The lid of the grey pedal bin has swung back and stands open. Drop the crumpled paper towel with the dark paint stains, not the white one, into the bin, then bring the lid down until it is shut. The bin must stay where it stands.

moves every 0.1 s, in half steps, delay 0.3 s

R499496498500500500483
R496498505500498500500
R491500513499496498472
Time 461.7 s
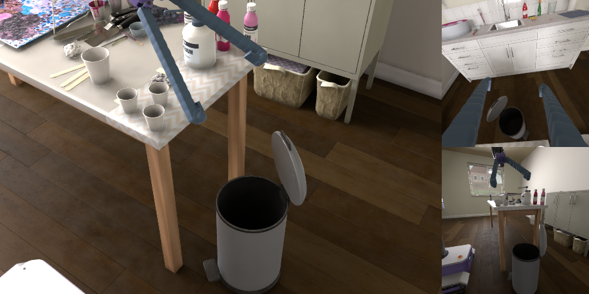C544 R502668467565566463435523428190e408497477

R481502526497492499500
R472506541494488499482
R462508557494484499500
R454512569492480498481
R447514578492476498500
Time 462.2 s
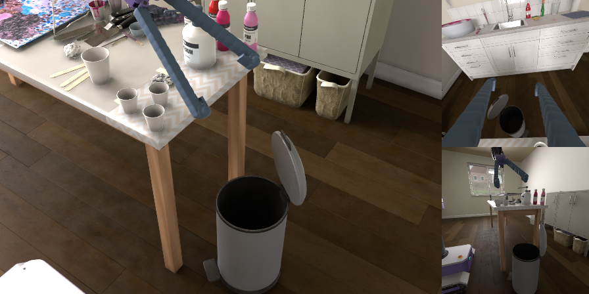C544 R499669471567566465438522425152e406497479

R443516585492476498481
R444516587492474498500
R444518587490474499482
R444516587490474499500
R444516587492474498482
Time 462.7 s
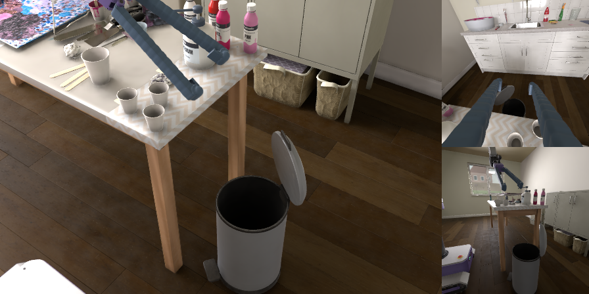C544 R486673492574561473455517412106e394503493

R443516585493474500500
R443516585493474500494
R443516583492474498500
R444520580492476498500
R445526567493478500500
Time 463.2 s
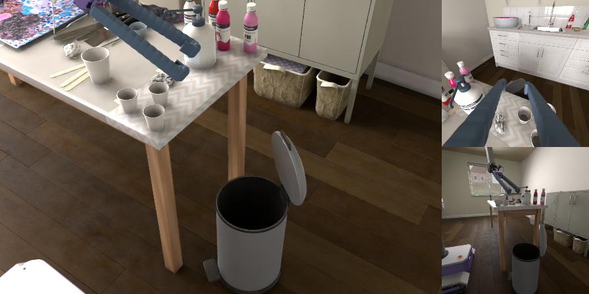C544 R471678515580558486477508403070e379511506

R446530553494480499500
R452532532497484499500
R460532518497488499500
R471526506498492501500
R481518500
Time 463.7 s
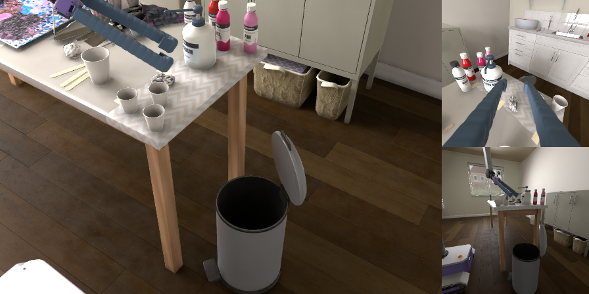C544 R456686533583556497496501400069e365520516

R490508499501496502500
hold
R499498498500500500500
hold
R497498499500500500497
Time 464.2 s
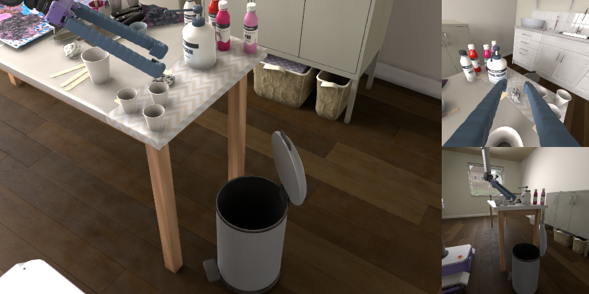C544 R451692535583556502502500400069e360525520

R499500498
R502506496
R506516494
R507526493499502503500
R506532491
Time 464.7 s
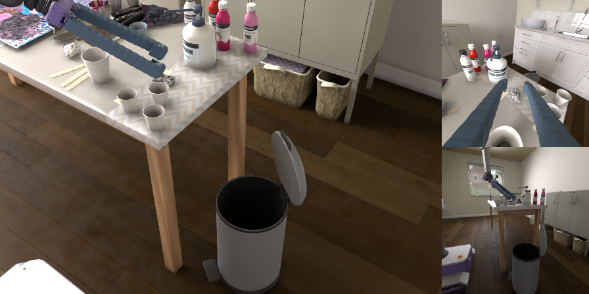C544 R451692535583556502502500400066e360526520

R506532491
R505528492
R502520496
R501512497
R500506500
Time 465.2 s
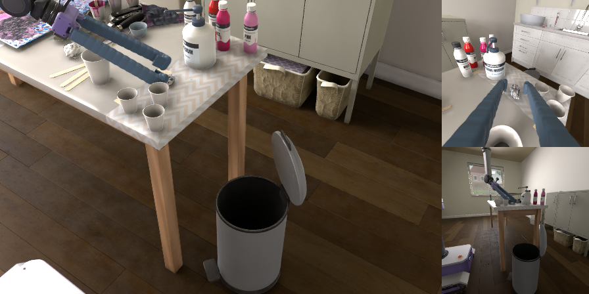C544 R452701533582557500501500400066e363532522

R500502500
hold
hold
R499498498500500500460
R499498498500500500490
R499498498500500500490
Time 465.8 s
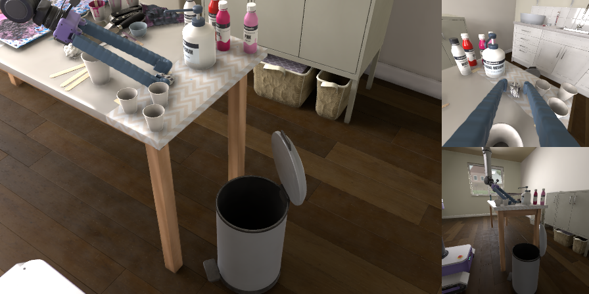C544 R453704533582557501501500400066e363536524

R499498498500500500466
hold
hold
hold
hold
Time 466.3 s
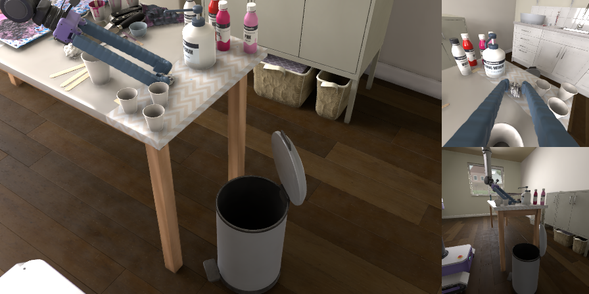C544 R453704533582557501501500400042e363536524

hold
R501492497
R500484496
R497464495
R494444494499500498500
R492434491
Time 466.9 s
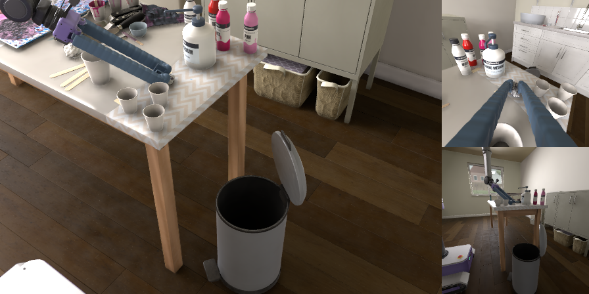C544 R453703533582557501501500400019e363535524

R494434490
R495444492501502497500
R497460495
R496478498
hold
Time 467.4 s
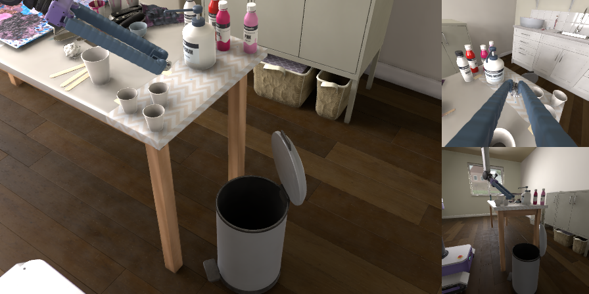C544 R451689531583556501501500400019e361523518

R499494498
hold
hold
hold
hold
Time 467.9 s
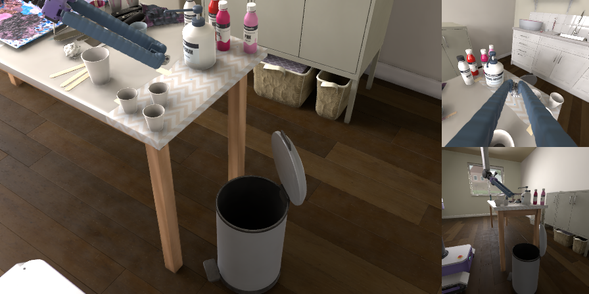C544 R451685531583555500501500400019e360519517

R498494497
hold
hold
hold
R505496497499500503500
R515496493500498507500
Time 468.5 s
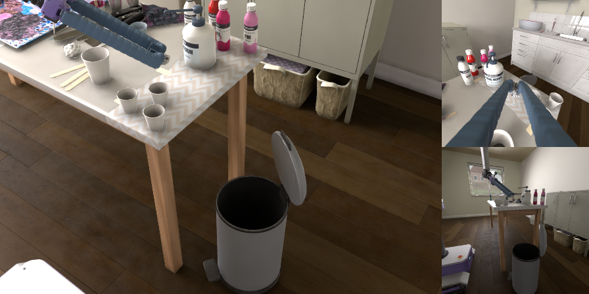C544 R451685531583555500500500400019e360519516

R529494486500496514500
R542494481498496520500
R559492473497496525500
R569494467497494530500
R575496462497494533500
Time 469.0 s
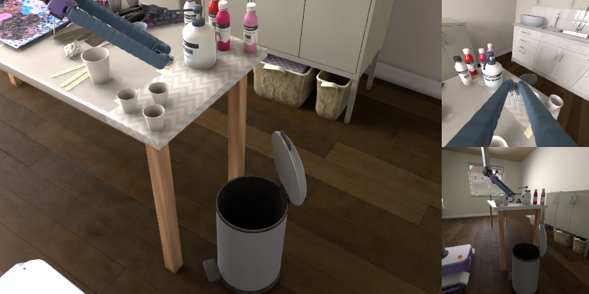C544 R455684529579561501502499400019e365514513

R577500461497494533500
R577506464497492530500
R577514461499492529500
R574516463501492525500
R565522469504490521500
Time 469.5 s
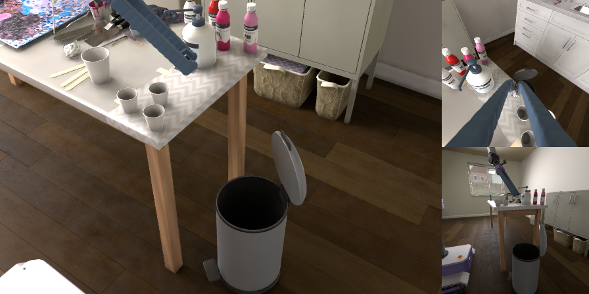C544 R474685520560580502507497400019e390498491

R557526471504490518500
R550528474505492516500
R546528479506494513500
R539530480505494511500
R534532483505494508500
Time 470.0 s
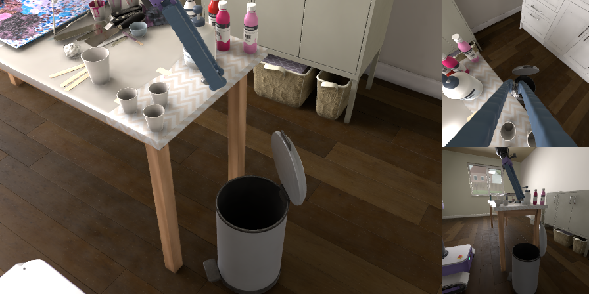C544 R492692511540591507515501401019e414497472

R529530486506494506500
R526528489505494504500
R529528489505494504500
R531544485506494506500
R537564484509494506500
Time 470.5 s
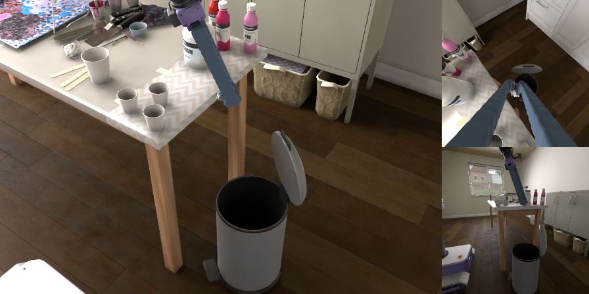C544 R501702506531594514520508402019e428504464

R534564486509494504500
R525548491508496502500
R519534493508498497500
R519536493507498496500
R519544493507498496500
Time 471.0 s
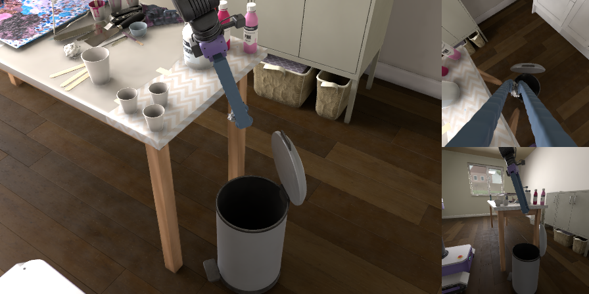C544 R508717503525595521525515404019e442517458

R519562488508496495500
R521580485510496494500
R519592486512496493500
R517598482513496490500
R514602482512496485500
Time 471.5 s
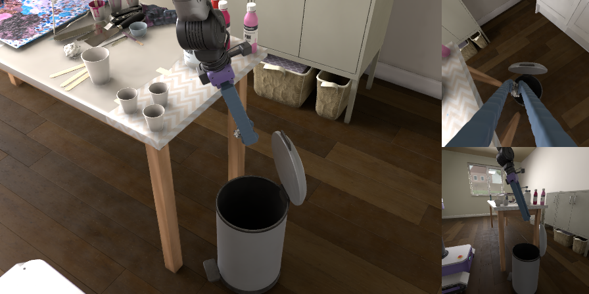C544 R512731500526593527527520406019e451530455

R512602481512498481500
R509600480512498478500
R508598479513500475500
R506590480515500474500
R503582482516502473500
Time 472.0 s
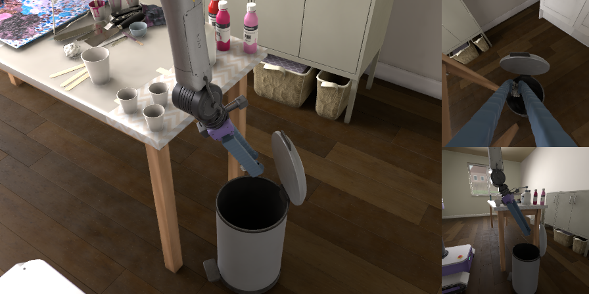C544 R517759496535586537533526409019e463558450

R503570482516502473500
R503556486514502477500
R499540491512502481500
R499522494509502487500
R498510497505500492540
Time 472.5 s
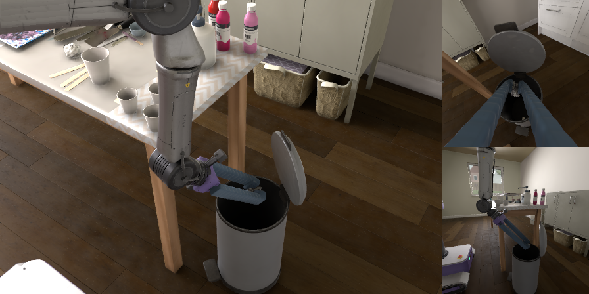C544 R519782491552572547538529412019e468595444

R500500500502500496540
R497500499502500499540
R498496501500500500535
R498496501500500500500
hold
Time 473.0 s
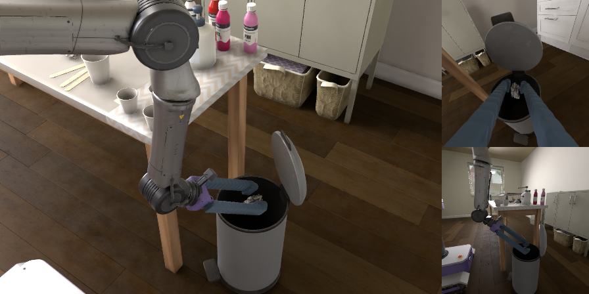C544 R519787489558565550540531414054e468611441

hold
hold
hold
hold
R503496501
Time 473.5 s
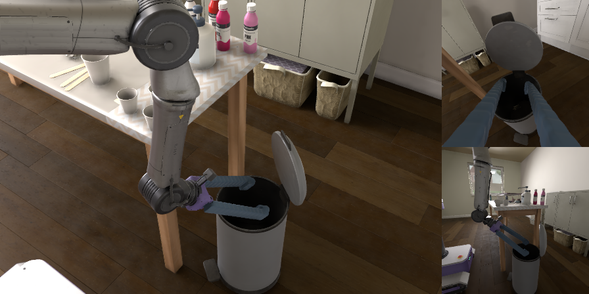C544 R519787490558565550540531414075e468611441

hold
hold
hold
hold
R499492498503502501500
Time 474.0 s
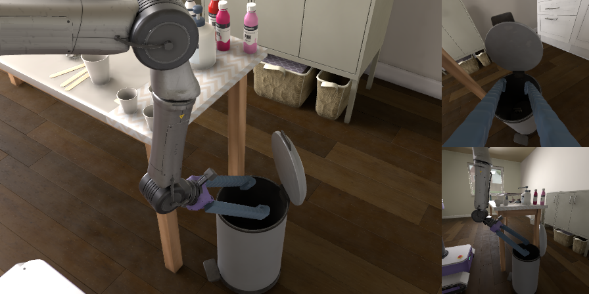C544 R519787490558565550540531414075e468611441

R501484497504506502503
R504474495508510505500
R506466494510512508500
R507456489514516510500
R508446486517520513504
R509438485518524514500
R512432485520528516500
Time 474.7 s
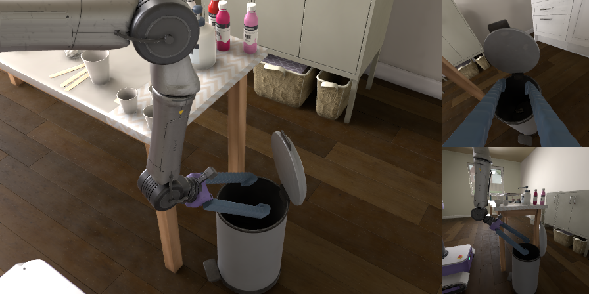C544 R520783489559564549533537413078e468607441

R510430486522528517500
R511430484522528517504
R511430484521528515500
R512428485521528515500
R512430485522528517500
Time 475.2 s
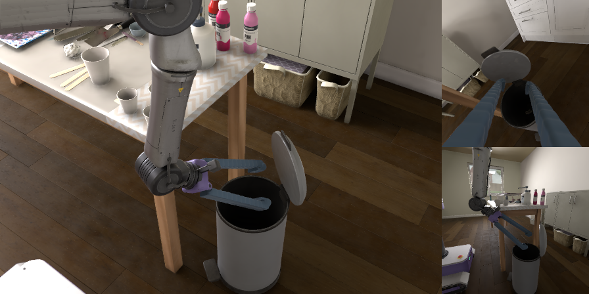C544 R522767485561564547507554416082e470591440

R511430484522526517504
R511430484521526515500
R512432485520528516500
R514436492520528516500
R518444498517526515500
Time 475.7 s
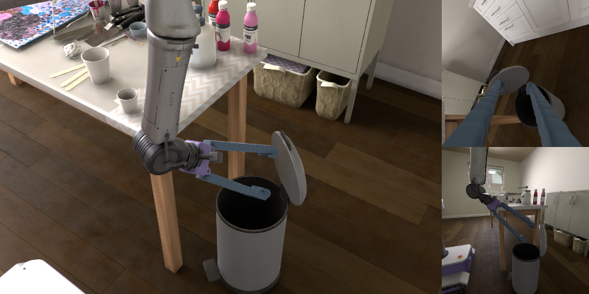C544 R525748481563564544477569431090e470573439

R526460512512526516500
R530474529508524516500
R535494544504522514500
R538508554501520513500
R534522559497516511500
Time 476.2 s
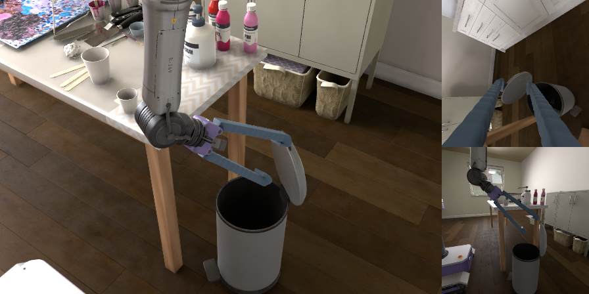C544 R530734480563567539452573452090e466555440

R529528557495512508500
R521528548496508505500
R513522536498506504500
R506516520500504500500
R499512510
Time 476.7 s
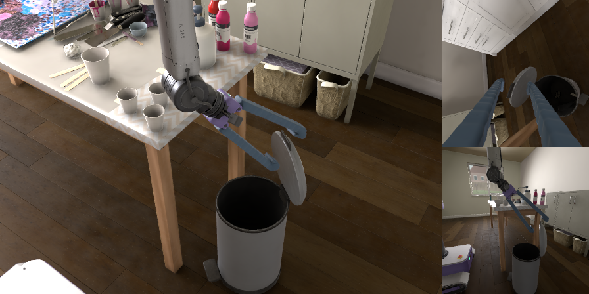C544 R540738494561574529437567462090e459553455

hold
hold
hold
hold
R493498500501496497500
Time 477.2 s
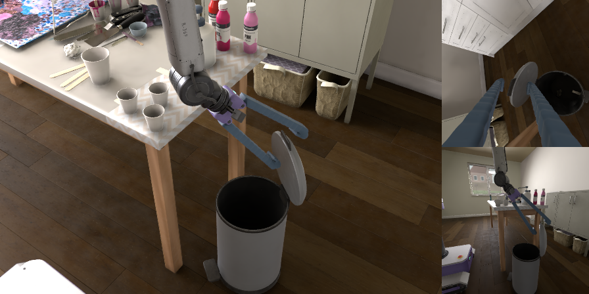C544 R541743500561575527435566463090e457558461

R486502500501492494500
R471508499504484491500
R460512499507478489500
R449514501511472484500
R441522499511470484500
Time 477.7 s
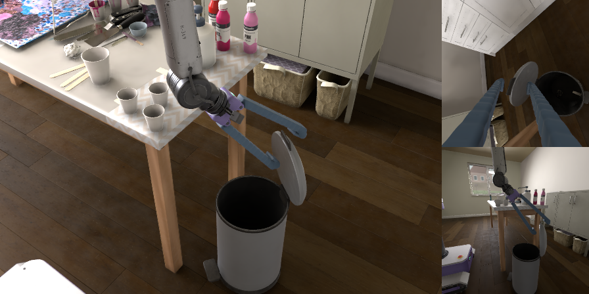C544 R540743500562573528437568461090e458559461

R435528498512468485500
R434532496513468490500
R426536492511472495500
R419540487509474499500
R412548484507478503500
